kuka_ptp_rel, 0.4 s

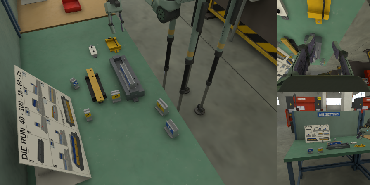R joints 78 98 -61 126 131 -83 140, 558 38 131, 1 51 -86, -99 -9 -6, 46. Torso joints 582. Base. Camera 845 1095 824, -24 -62 -75, -93 37 0

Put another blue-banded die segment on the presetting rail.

PTP_REL {A1 -12.27, A2 0.30, A3 0.40, A4 1.89, A5 -5.21, A6 3.97, A7 -10.10}
